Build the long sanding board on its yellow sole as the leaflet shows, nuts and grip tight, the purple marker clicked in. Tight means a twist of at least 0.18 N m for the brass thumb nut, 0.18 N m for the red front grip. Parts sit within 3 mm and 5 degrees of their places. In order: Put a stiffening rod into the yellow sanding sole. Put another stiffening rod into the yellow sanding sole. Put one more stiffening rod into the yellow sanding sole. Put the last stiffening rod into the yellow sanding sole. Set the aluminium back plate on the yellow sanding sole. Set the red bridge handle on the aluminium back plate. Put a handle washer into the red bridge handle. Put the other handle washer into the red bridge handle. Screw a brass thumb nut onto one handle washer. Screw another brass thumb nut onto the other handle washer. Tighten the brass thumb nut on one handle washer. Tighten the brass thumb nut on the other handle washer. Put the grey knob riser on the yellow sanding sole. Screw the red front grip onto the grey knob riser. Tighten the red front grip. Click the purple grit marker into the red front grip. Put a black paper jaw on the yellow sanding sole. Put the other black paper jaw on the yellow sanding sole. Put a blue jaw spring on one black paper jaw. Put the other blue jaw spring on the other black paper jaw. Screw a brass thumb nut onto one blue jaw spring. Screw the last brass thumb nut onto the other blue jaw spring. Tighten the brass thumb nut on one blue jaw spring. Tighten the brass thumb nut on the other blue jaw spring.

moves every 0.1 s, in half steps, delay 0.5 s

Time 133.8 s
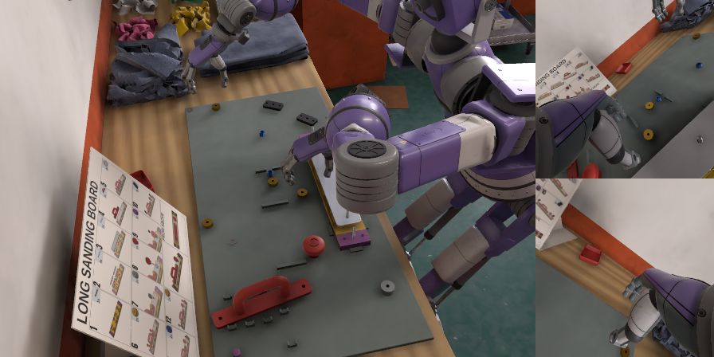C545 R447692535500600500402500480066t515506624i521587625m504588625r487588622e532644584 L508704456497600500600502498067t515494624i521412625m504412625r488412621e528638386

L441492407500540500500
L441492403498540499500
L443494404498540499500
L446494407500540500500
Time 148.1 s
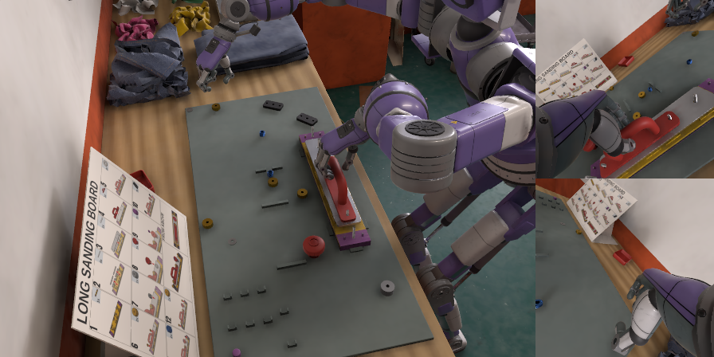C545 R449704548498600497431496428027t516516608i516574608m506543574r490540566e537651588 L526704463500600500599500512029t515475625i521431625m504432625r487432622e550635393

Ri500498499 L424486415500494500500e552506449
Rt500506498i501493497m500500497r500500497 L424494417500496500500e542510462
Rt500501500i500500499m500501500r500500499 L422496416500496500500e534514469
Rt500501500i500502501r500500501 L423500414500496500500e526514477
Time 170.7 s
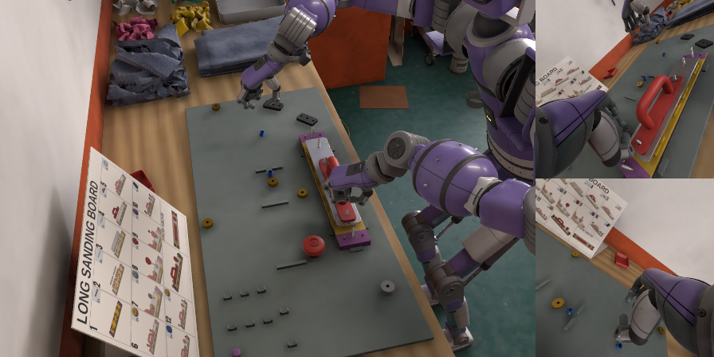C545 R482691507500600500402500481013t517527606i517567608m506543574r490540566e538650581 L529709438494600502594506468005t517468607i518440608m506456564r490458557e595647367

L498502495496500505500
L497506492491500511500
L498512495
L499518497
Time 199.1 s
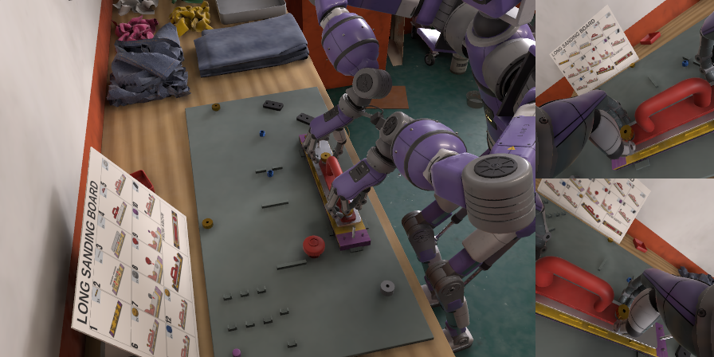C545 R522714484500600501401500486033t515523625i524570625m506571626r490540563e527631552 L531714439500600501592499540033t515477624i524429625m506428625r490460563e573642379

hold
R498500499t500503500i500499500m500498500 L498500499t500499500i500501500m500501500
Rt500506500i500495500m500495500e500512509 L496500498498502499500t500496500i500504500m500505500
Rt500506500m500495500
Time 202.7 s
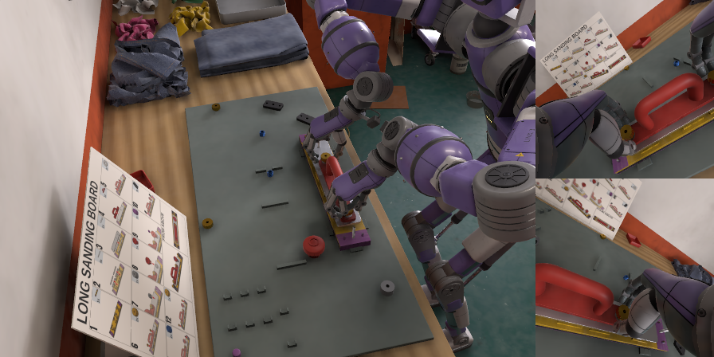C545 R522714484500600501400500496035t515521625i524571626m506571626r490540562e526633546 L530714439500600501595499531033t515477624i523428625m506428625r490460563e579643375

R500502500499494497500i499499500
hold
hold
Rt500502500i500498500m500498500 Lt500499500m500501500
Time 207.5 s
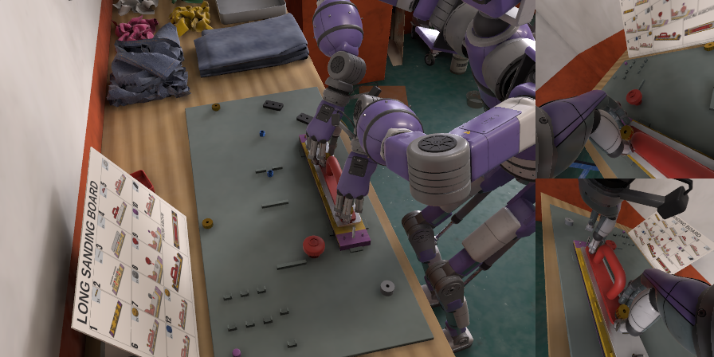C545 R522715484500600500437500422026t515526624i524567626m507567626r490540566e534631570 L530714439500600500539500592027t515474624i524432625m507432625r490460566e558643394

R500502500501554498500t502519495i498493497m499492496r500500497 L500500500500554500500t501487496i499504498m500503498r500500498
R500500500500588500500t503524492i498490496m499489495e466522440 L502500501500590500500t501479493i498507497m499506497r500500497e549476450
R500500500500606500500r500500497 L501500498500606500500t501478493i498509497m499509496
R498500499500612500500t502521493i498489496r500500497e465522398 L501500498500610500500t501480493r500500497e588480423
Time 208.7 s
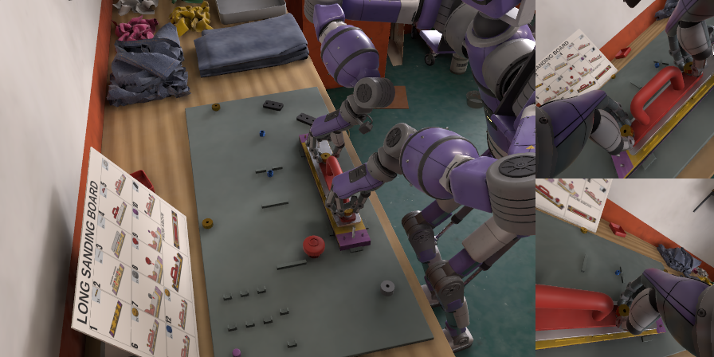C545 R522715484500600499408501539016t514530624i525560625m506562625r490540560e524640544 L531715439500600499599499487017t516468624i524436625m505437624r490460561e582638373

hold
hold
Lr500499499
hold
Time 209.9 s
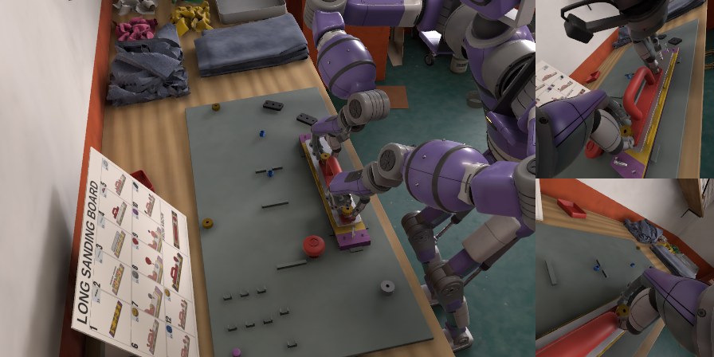C545 R522715484500600500431500572017t515530624i525561625m506562625r490542556e524640533 L531714439500600500587500450017t515468624i524436625m505437624r490457555e590634370

R499500497500446500500t500499500i500502500m500502500 L503500499499446497500t500501500i500498500m500498500e488542497
R500500500500410500500t500498500i500502500m500502500 L502500501499410497500t500502500i500498500m500498500
R500498500498392499500t500496500i500505500m500505500e511466577 L499498502499392502500t500505500i500496500m500496500r500500501
R500500500498388499500t500493500i500508500m500507500r500499505 L497500501499388502500t500506500i500495500m500495500r500502505
R500500500500388500500t500496500m500505500r500499507e523474603 L497500501499388502500i500496500m501496500r500502507e397506572
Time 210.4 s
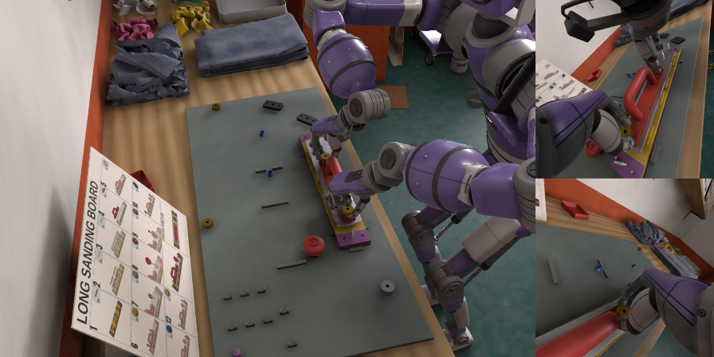C545 R522714484500600500428500569020t515528624i525562626m506563626r490542556e524639533 L531714439500600500589500454020t515470624i524435625m505435625r490457555e591635370

R502502501500390500500t500499500i499504500r500499508e530478602 L499502502498388499500i500499500r500502508e401504582
R502498501498388499500e538494605 L499500502498388499500t500501500m501500500
R502498501498394499500r500500503 L500500500498396499500r500500504e433502575
R497498501497432501500m501500500e523494550 L500500500496434498500r500500502
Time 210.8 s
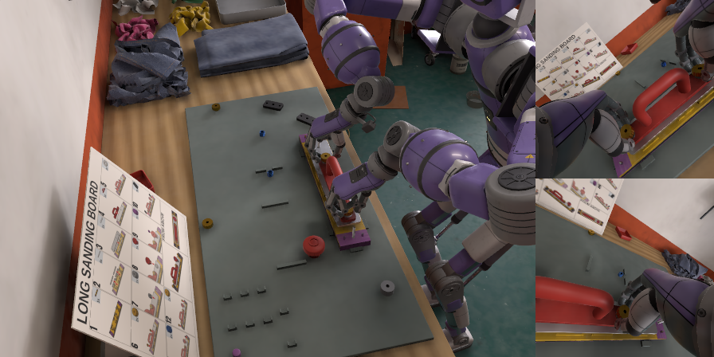C545 R521714483500600500401500512026t515525624i525566626m506567626r490542556e525635543 L531714439500600500599499516026t515473624i524432625m505432625r490457556e583642373

Rr500500501
L503502499499496497500
L500500500
Rt500503500i500496500m500496500 L499500502500500500500t500498500i500502500m500502500e498492505
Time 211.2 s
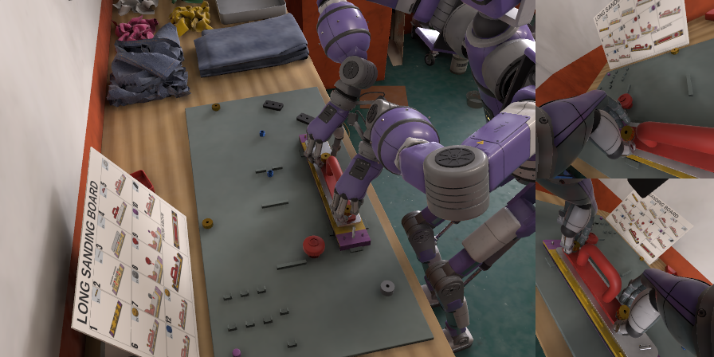C545 R522715483500600501422501437033t515523624i524571626m506570626r490541564e531631563 L531714439500600501557499582032t515476624i524429625m506429625r490460564e563645387

R501500503t500505500i500494500m500494500 Lt500496500i500504500m500504500
R503500503t500505500i500494500e502512510 L499500502i500504500m500504500
Rt500505500i500494500m500494500e501518512 Lt500496500i500504500m500504500
R502500501500502500500t500505500i500494500m500494500 L499500502500502500500t500497500i500504500m500504500
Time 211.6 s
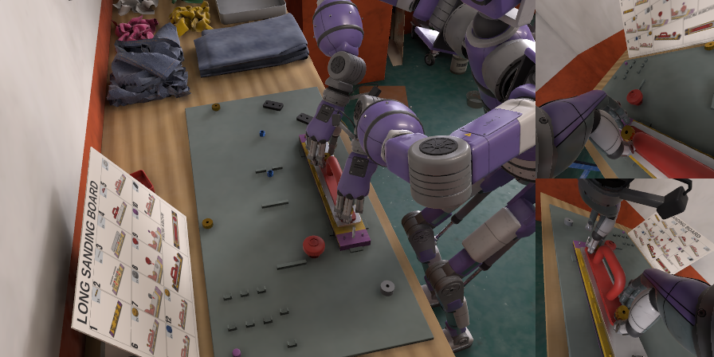C545 R522714483499600500437500422033t515523624i524571626m507570626r490541566e534630569 L531714439500600500540500592032t515477624i524429625m507429625r490460566e558644393

Rt500505500i500494500m500499500 Lt500497500i500504500m500504500
R500502500501504498500t501504499i500497499m499497498 L500502500500504500500t500497500i500505500m500504500
R500502500501510498500t501512497i499495498m499493497r500500498 L500500500500510500500t500498500i499501500m500501500
R500502500500522500500t502519493i498491496m499489495r500500497 L500500500500522500500t501490497i499504498m500504498r500500498
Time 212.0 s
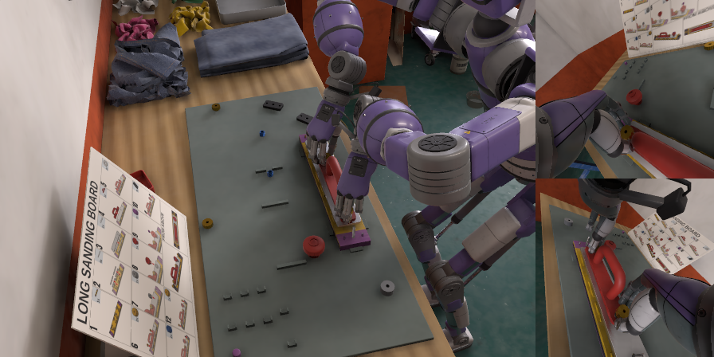C545 R522714484500600500437500423023t515527624i524565626m507565626r490541566e534631570 L530714439500600500540500592025t515473624i524433625m506433625r490460566e558643394

R500502500500554500500t502516495i499493497m500492497 L500500500500554500500t501482494i498508497m499508496r500500497
R500500500500588500500t503517495i499491498m500491497r500500497 L501500498500588500500t501480493i498510497m499509496e551480442
R500500500500606500500t503518494i498490497m500490496r500500497e464528411 L501500498502606501500i499510497m499510496r500500497
R498500499502610501500t503520494i498489497m499488496 L501500498500610500500i499510497m500509497r500500497
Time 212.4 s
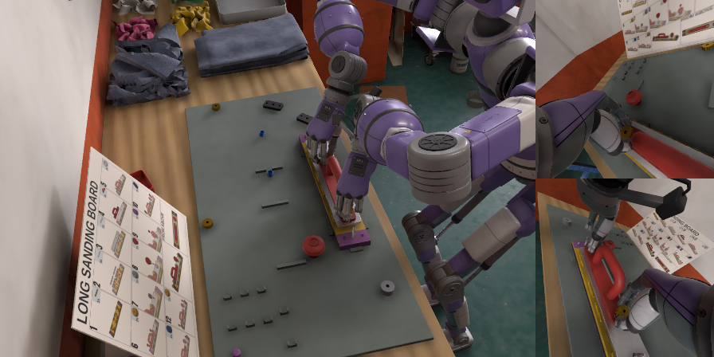C545 R522714484500600500435500424019t515528625i524562626m506564626r490541566e534632570 L530714439500600500542500591020t515471624i524437626m506436625r490460566e558643394

R498500499502612501500t503521493i497488496m499488495r500500497e471514390 L501500498500612500500e599486428
R500500500502610501500i498489496e480514399 L501500498502610501500r500500497
R500502500502606501500r500501497e488512411 L501500498503606499500
R500502500503600499500e496496417 L501500498501600498500
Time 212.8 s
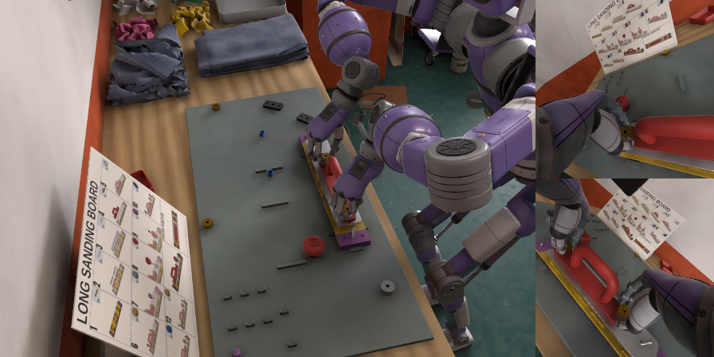C545 R522715484501600499408500461017t515530624i524562626m506563626r490541562e530637565 L530714439500600500578500562017t516469624i523437625m506437624r490460563e564641388

R502500501503568499500e500482447 L500500500502568501500r500499498
R500500500500530500500t502522493m500490496r500501499 L498500499
R500500500500506500500t502520493
Rt501518494i498491497m500491497 L500500500500500500500r500499499
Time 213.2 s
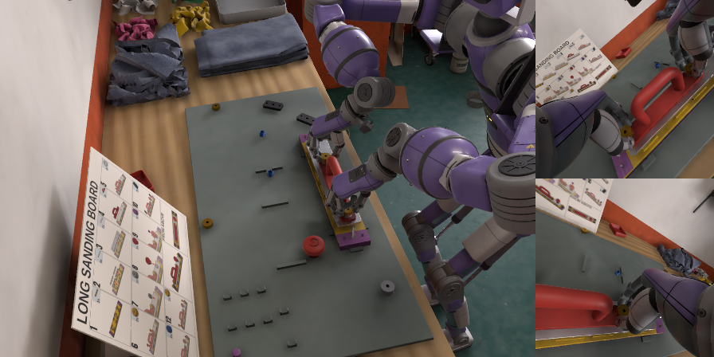C545 R522714484500600499408500539017t515530624i524561626m506562625r490541559e524641544 L531714439500600499599500487017t515469624i524437625m506437625r490460559e582637373

Rt501517495m500492497r499501499
Rt501513497i498493498m500494498 Lt501484495i498508498m500508497
Rt501506499i500497499m500497499r500501500 Lt500493498i499504499m500503499e504508495
R502500501500498500500t501500500i501500500m500500499r501499501 L500500500500498500500t500501500i500499500m500499500r500501501
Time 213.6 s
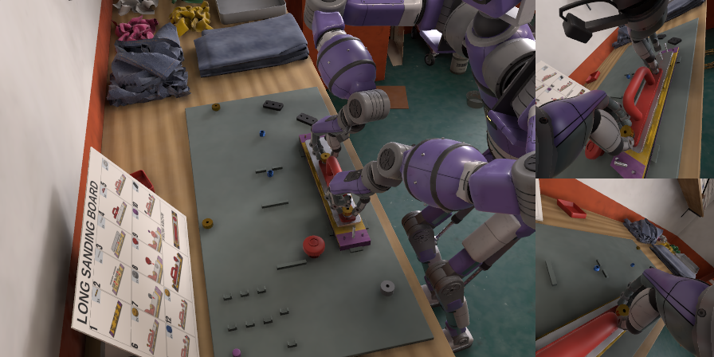C545 R522715484500600500431500572017t515530624i524561625m506562625r490542557e524640533 L531714439500600500586500450017t515469624i524437625m506437625r490459557e590633371

R502500501500492500500t500499500i500501500m500501500 L500500500501492498500t500501500e501518498
R500502500500484500500t500498500i500502500m500502500 L500500500501484498500t500502500i500498500m500498500e502520495
R498502499500454500500t499498500i499502500m500502500 L500502500500454500500t500502500i500498500m500498500e490540498
R500500500500416500500t500496500i500505500m500505500 L500502500500416500500t500504500i500495500m500495500
R500500500498396499500t500494500i500507500m500508500r500499504e510466570 L499500502500394500500t500505500i500495500r500501504
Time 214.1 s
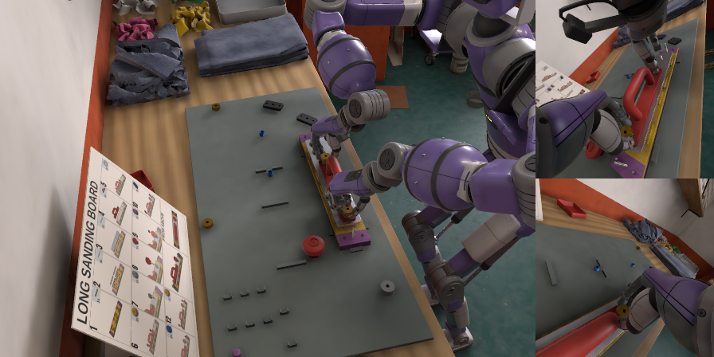C545 R522715484500600500431500572018t515529625i524561626m506562626r489543556e524640533 L531714439500600500586500450017t515469624i524437625m506437625r490458556e590634370

R500500500498390499500t500496500i500506500m500506500r500499505 L498498504499388502500i500495500r500501506
R500498500500390500500r500498506e523474599 L497498503497390501500i500498500e398512570
R500498500500388500500r500499505e531476604 L499500502497388501500m500499500r500500505e399504581
R500498500498388499500m500499500r500499504e537492607 L500500500497388501500
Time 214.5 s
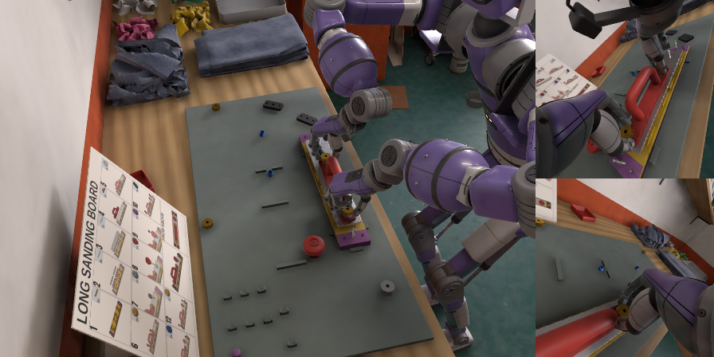C545 R522715484500600500420500559022t515527625i524564626m506565626r490542557e524638535 L531714439501600500593499464022t515472624i524434625m506434625r490459557e590639370

R499500502498392499500 L500500500498392499500e430502576
R497498501497424501500t500501500e526494554 L500500500498424499500e455492554
R498496499496468500500 L500498500498468499500
hold
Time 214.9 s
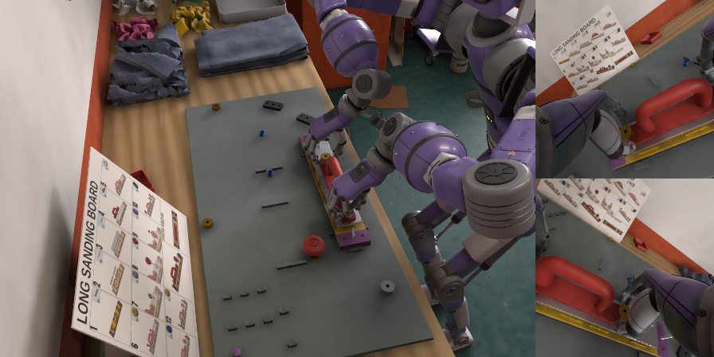C545 R522715484500600501401500486034t515522625i524571626m506571626r491541562e527633552 L530714439501600501591499541032t515476624i524429625m506430625r490460563e573644379

L500500500
Rt500502500i500497500m501497500 Li499501500m500501500
Rt500506500i500494500m501494500 Lt500496500i499505500m500505500
Ri500494500e500508504
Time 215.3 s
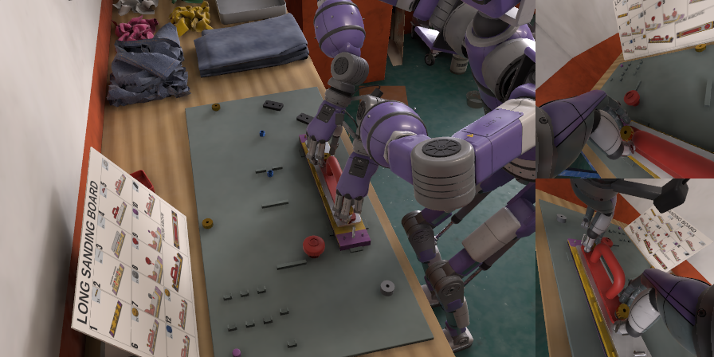C545 R522715484500600501435500424034t515522625i524571626m506571626r491540565e533630568 L530714439499600501542500591032t515477624i524429625m506429625r490460566e559644393

Rt500505500i500493500m500494500e500516504 Li500505500m500505500
R500500500502502501500t500501500i500493500m500494500 L499500502500502500500t500497500i500505500m500505500
Ri500493500m500494500e499512506 Li500505500m501505500
R500500500500502500500t500503499i499497499m500497499 L500502500500504500500t500497501i500505500m501500500
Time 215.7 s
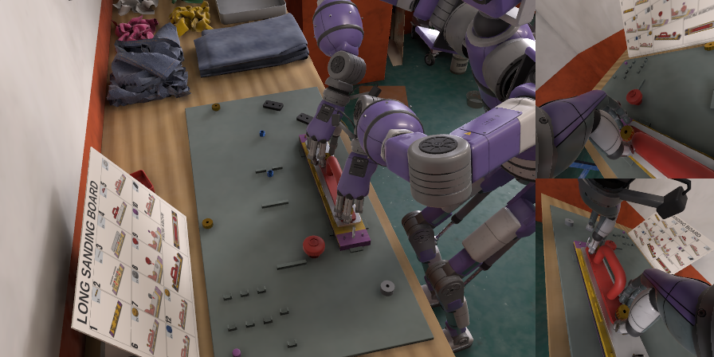C545 R522715484500600500437500422032t515523625i524571626m506570626r491540565e534630570 L530714439500600500539500592032t515477624i524429625m506429625r490460566e558644394

R501502503500508500500t501513497i499496498m499495497r500501499 L500500500500508500500i500499500
R501500503500518500500t502521494i498493497m499492496r500500497 L500500500500516500500t500495499i500503499m500503499
R500502500500548500500t502523492i498489496m499489495e485516475 L500502500500548500500t501488496i499507497m499509497r500500497e521480479
R498502499500584500500r500500497 L500500500500584500500t501484494i499511497m499511496
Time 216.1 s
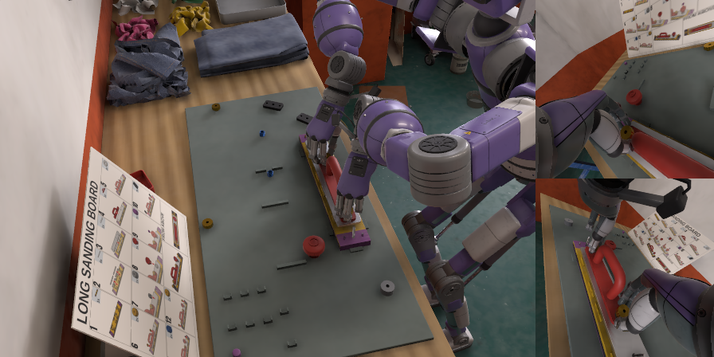C545 R522714484500600500436500423021t515527625i524563626m507564626r491540565e534632570 L530714439500600500540500592022t515473624i523435625m506435625r490460566e558644394

R498500499500606500500t502521493i498488496m500488495r500500497e462522415 L501500498500606500500t501483494r500500497
R498500499500612500500 L501500498500610500500t501482494i498510497m500510496r500500497e586484423
R498500499502610501500r500500497e469514394 L502500501500610500500t501481494
R498500499502610501500e478520398 L502500501502612501500r500500497
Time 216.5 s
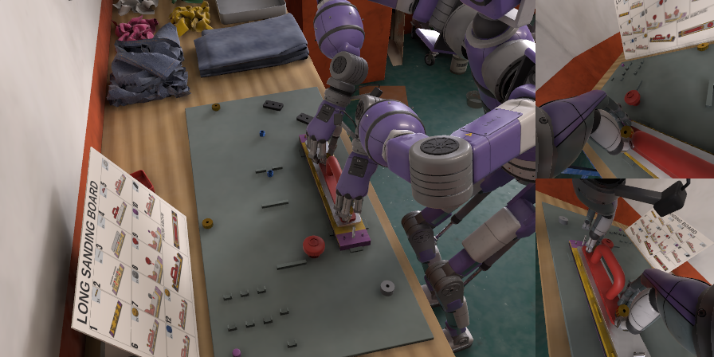C545 R522715484500600500432500427018t515529624i524562626m506563626r491540564e533634571 L530714439500600500546500589020t515471625i524436626m507435625r490460566e559644393

R500500500502608501500r500501497e487518408 L503500499503610499500r500499497
R500500500502606501500e494500418 L503500499501604498500
R500500500503578499500e499482440 L501500498502576501500
R500500500503536499500t504522492r499501499 L501500498504534502500t501482494r500499498
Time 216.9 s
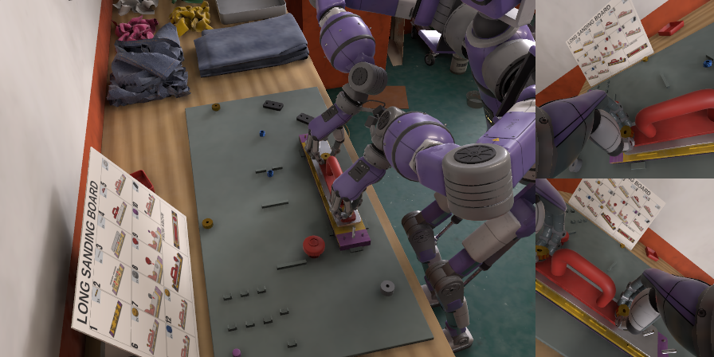C545 R522715484501600499401501487017t515530624i525561625m507562626r491540561e527639556 L530715439500600500592500540017t516470624i524438625m506438625r490460562e571639381

R500500500500508500500 L500500500
hold
Rt505521493m499489495r500501499 Lt501483494m500509496r500499499
Rt502510498i499495499m499495498 Lt500492498i499505499m500504499
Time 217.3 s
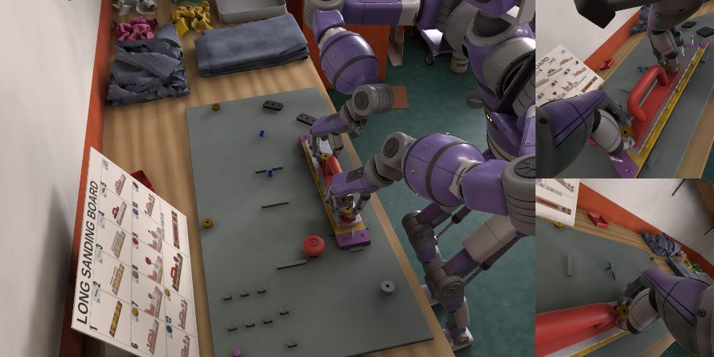C545 R522715484500600499420500560017t514529624i525560625m507562626r491541557e524642537 L530715439501600499593499463017t516470624i523438625m506437625r490459558e588635371

Rt499500500i500501500m500500501r500499500 Lt500501500i500499500m499500500r500500501e503510497
R500500500500494500500t499499500m500501500r500499501 L500500500500494500500m500499500r500501501
R500500500500488500500t500499500i500502500m501502500 L501500498500488500500t500501500i500498500m500498500e504522495
R498500499500460500500t500498500i500502500m500502500e502482519 L500500500499460497500t500502500i500498500m501498500e493540497
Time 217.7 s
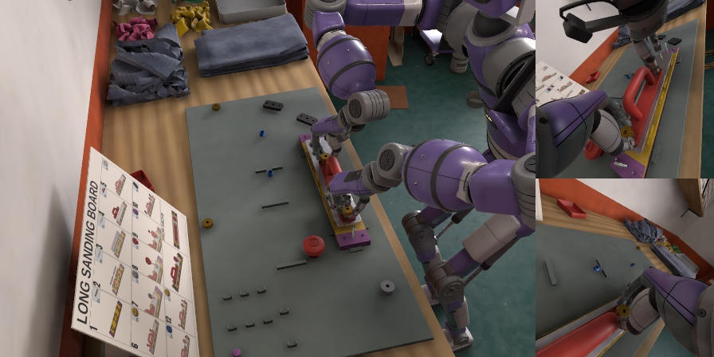C545 R522715484500600500431500572017t514529624i525560625m507562626r490542557e524640533 L530714439500600500586500450017t516470624i523438625m506438625r490458557e590633370

R500502500500422500500t500497500i500503500m500503500 L500502500499422497500t500503500i500497500m500497500
R500500500500396500500t500493500i500508500m500508499r500499504e508466570 L500500500500396500500t500505500i500493500m500494500r500501503
R502500501500390500500t501494500i499507500m500506499r500499505 L499500502499390502500i500493499m500493499r500501505e412518548
R500498500500388500500t501498500r500499506 L499498502499386502500i500496500m500496500r500502506
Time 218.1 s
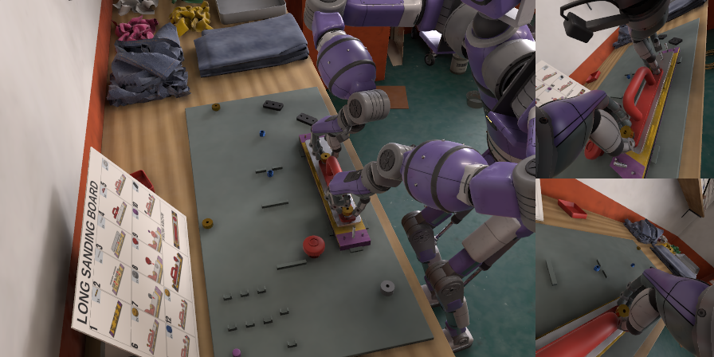C545 R522715484500600500430500571020t514528624i525562626m507563626r490541556e524640533 L530714439500600500587500451020t515471624i524436625m506436625r490458557e590635370

R500498500498386499500t501501500m499501500r500500505e529476605 L497498503497386501500m500499500r500501506e393500581
R502500501499388497500r500500504e535490611 L499502502497388501500i500501500
R502498501498388499500 L499498502496388500500m500501500e421504581
R499498502497418501500e529494562 L501500503498416499500i500501500e449494558
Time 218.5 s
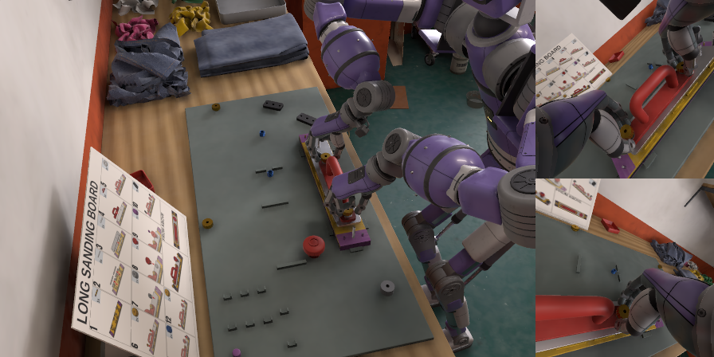C545 R521715484500600500405500530027t514524624i525565626m507567626r490541557e525636541 L531715439501600500600499497027t515474624i524432626m506432625r490458558e584642372

R498498499497458501500r500500501 L499500502498458499500
hold
R500500500 L501500498
Rt500501500i500498500 Lt500501500i500501500r500500501
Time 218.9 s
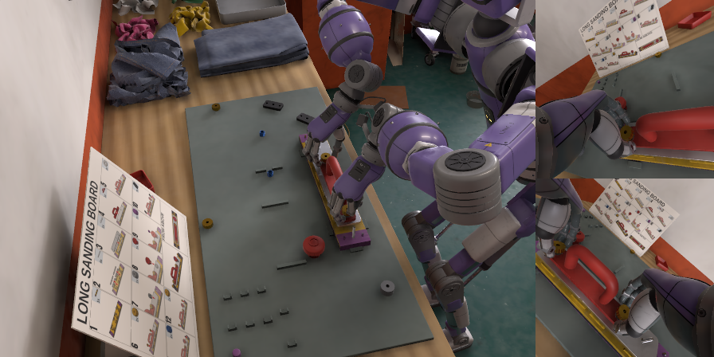C545 R522715484501600501413501451034t515522624i524570626m506571625r490540564e530631561 L530715439500600501570499571033t515477624i524428625m506429625r490460565e565644386

Rt500505500i500494500m500495500 Lt500496500i500505500m500505500
Re500510509 L498500499
R502502501t500505500i500494500m500495500 L499500497500502500500i500505500m500505500
R502500501500502500500t500505500i500494500m500495500e500518509 Lt500497500i500505500m500505500
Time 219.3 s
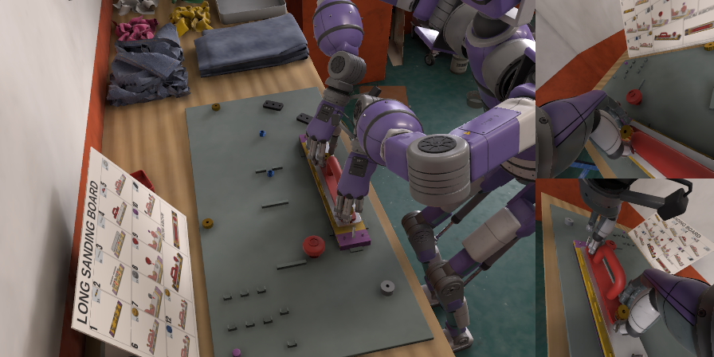C545 R522714484499600500437500422033t515522624i524571626m506571625r490540566e534630569 L530714439500600500539500592032t515477624i524429625m506429625r490460565e558644394

Ri500494500m500495500 L500500500500502500500t500497500i500505500m500505500
R500500500500502500500t500499500i500499500m500495500 L500500500500502500500t500497500i500505500m500505500
R500502500500506500500t501505499i499496499m500498499 L500500500500506500500t500501500i500501500m500501500
R500502500500514500500t501514496i498492497m500495497r500500497 L502500501500514500500t500492498i499504498m500504498r500500498
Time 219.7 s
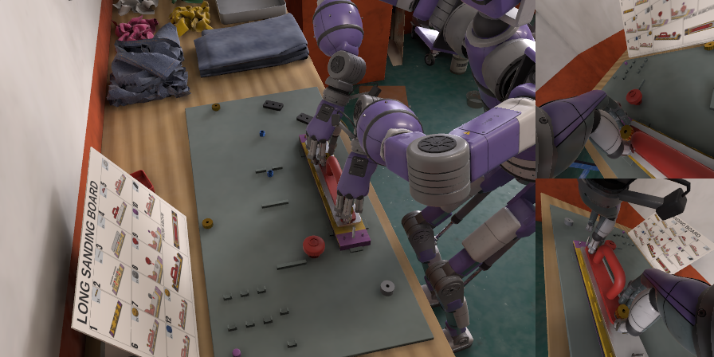C545 R522714484500600500437500422026t515526624i524566626m506568625r490540566e534631570 L530714439500600500539500592027t515475624i524433625m506433625r490460566e558644394

R500500500501542498500t502522493i498489496m500492496 L502500501500540500500t501484495i498508497m500507496r500500497
R500500500501578498500t502522493i498488496m500491496e474522451 L500500500500578500500t502479493i498511496m500509495e541480453
R500500500500602500500r500500497 L500500500500602500500t501481494r500500497
R498500499501610503500t503521493i498488496m499490496e462524401 L500500500500610500500t501481494i499512496m499509496r500500497e581476425
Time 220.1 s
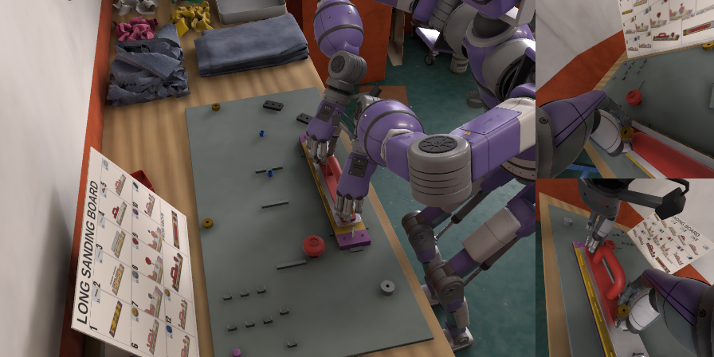C545 R522714484500600500436500423020t515528625i524562626m506564626r490540566e534633571 L530714439500600500541500591020t515472624i524437626m506437626r490460566e558644394

R497500501502610501500r500500497e469510389 L500500500500608500500
R499500502502612501500t504521493r500501497e476514393 L503500499503612499500r500500497
R499500502502606501500e486522410 L503500499503608499500i498511497m500509497
R499500502502604501500m500492497r500501497e494498412 L503500499501606498500r500499497
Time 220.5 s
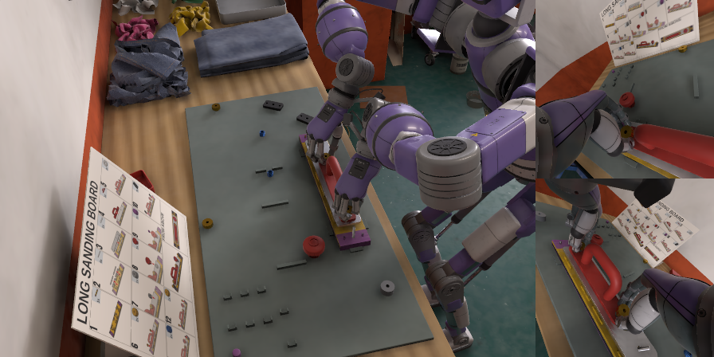C545 R522715484501600500416501446017t514530624i524562626m506563625r490540563e531636566 L530715439500600500566500575017t516470624i523438625m506438625r490460564e562642389

R499500502502582501500e499484434 L503500499502582501500
R499500502502546501500 L501500498504544502500
Rr500501498 L500500500i497512496r500499498
hold
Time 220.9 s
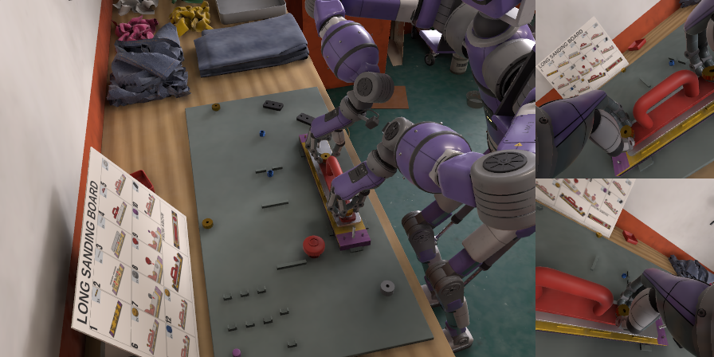C545 R522715484500600499403501522017t514530624i525561626m506562625r490541560e525640546 L530715439501600499600499505016t516470624i525438625m505439624r490460561e580638375

hold
Rt502512496i498494498m500495498 Lt500490497i499507498m500506498e504510495
R499500502500496500500t500501500i500499500m500499500r500499501 L500500500500496500500t500499500i500501500m500501500r500500501
R499500502500490500500t500499500i500501500m500501500 L502500501498492499500t500501500i501499500m500499500e502518496
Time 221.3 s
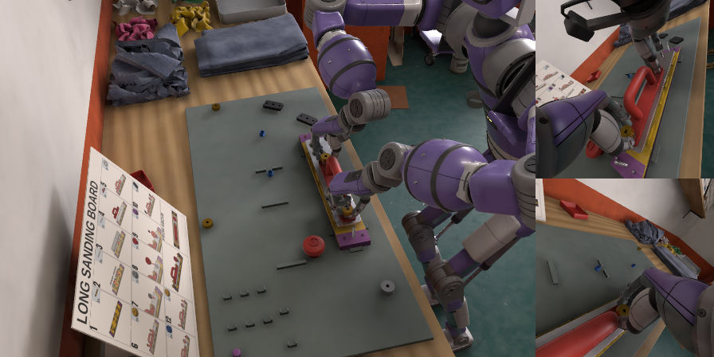C545 R522715484500600500430500572017t514530624i525561626m506562625r490542557e524640533 L530714438499600500586501450016t516469624i525437626m506438625r490459558e590633370

R500500500500480500500t500499500i500502500m500502500 L502502501499480497500t500501500i500498500m500498500e501522494
R500500500500446500500t500499500i500503500m500503500 L503502499501446498500t500501500i500498500m500498500e487542499
R500500500500410500500t500498500i500503500m500503500e505468553 L500502500500410500500t500502500i500497500m500498500
R500500500500394500500t500494500i500508500m500507500r500499503 L499500502499392502500t500506500i499493499m500494499r500501503
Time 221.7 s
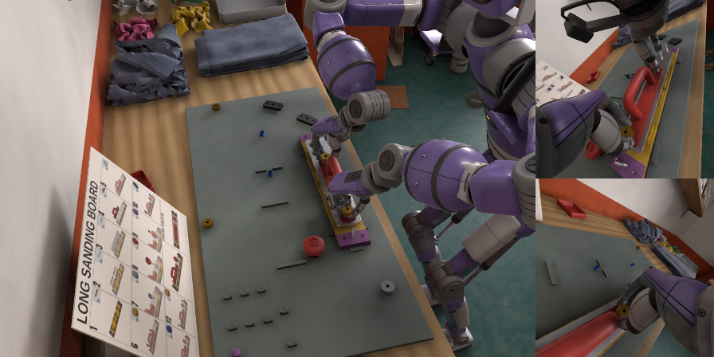C545 R522715484500600500431500572017t514530624i525561626m506562625r490543556e524640533 L530714439500600500586500450017t516470624i524437626m506438625r490458556e590634370

R500498500498388499500m500505500r500499505e518468590 L498498504499388502500t500505500i499493499m500494499r500501505
R500500500498386499500t500497500i499505500r500500507 L498498504500388500500i499496500m500496500r500501506e397508572
R502500501498388499500r500499506 L497500501498390499500r500501505e403508583
R503500499500386500500t500501500r500500504e537500607 L498500499498388499500i500502500r500500504e416514583
